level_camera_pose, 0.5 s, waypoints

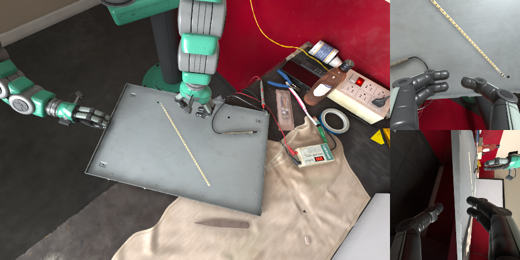R -305 626 294, 92 34 -20, 33 -94 -7, 44, tips 0 -32 146, 12 30 147, -12 30 147. L 11 570 318, -2 100 -4, -94 -1 34, 20, tips 0 19 130, 12 -17 131, -12 -18 131. Camera 1395, 2 92 40, 100 -2 0
R424656323592534480533406493044t500500500i500500500m500500500 L503643330498600496406499534020t500500500i500500500m500500500

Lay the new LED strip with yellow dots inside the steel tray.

R412652326590538478537408492045t500499500m500500501 L521644323499600494440504580020
